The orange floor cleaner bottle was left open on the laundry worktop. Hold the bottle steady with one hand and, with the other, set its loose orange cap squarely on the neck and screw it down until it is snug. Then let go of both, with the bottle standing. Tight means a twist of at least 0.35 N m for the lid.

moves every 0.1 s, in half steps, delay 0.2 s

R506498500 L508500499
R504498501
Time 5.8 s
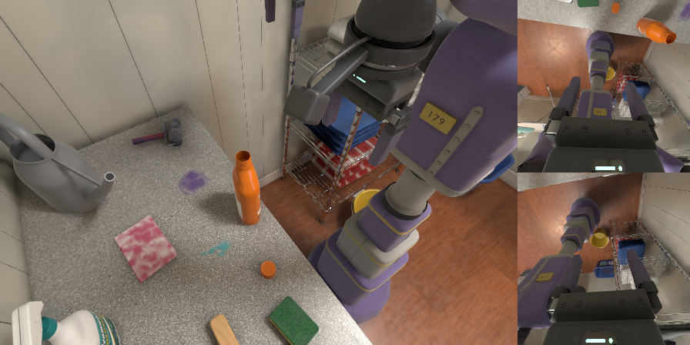C554 R508564384500600500445500584068e545535422 L525561307500600500445500584068e578533307

R499500510497506500500
R493504526493516502500
R487510542489524501500
R482520554486532498500e505532531
R480532562484540497500e507540535
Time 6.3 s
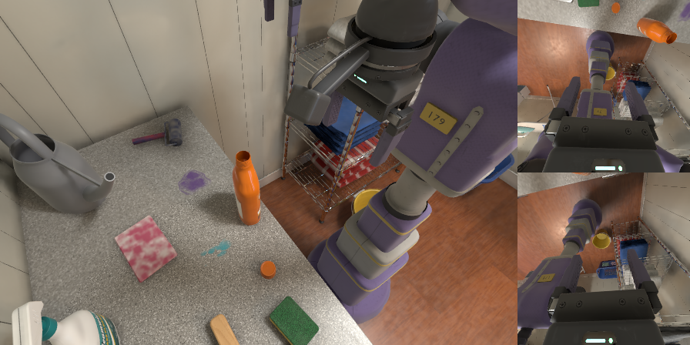C554 R507564388499600496452503588068e545539426 L525560307500600500445500584068e578533307

R480546562481544494500e504556538
R481564555478544489500e497570534 L507502498
R479580540479540482500e486582522
R477594517482536479500e476592509
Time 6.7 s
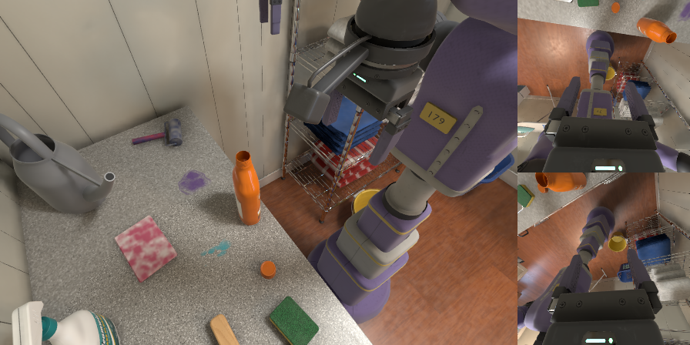C554 R502571400500599484477516596068e546548433 L525560307500600500445500584068e578533307

R479602487484530476500e467590492
R483600456490520475500e457586473 Le493506505
R484592427496512478500e450582454
R483572400502502483500e440564432
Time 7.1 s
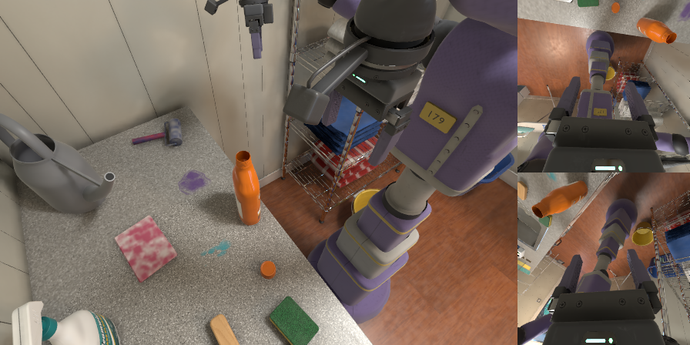C554 R495594402511593466510533594068e539571434 L525561307500600500445500584068e578533307

R485552386509496489500e438544416
R488530380515492498500e441520409
R491510386520490504500e447502403
R493492396524490513500e457484406
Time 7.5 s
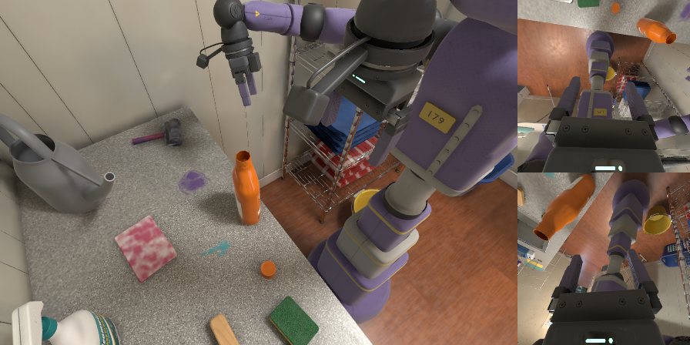C554 R490609380522593469515528595068e527581417 L525561306500600500445500584068e579533307

R495478408524490518500e469472414
R496470422521492521500e476466421
R496470438518494521500e484466430
R498472453516496522500e492470448
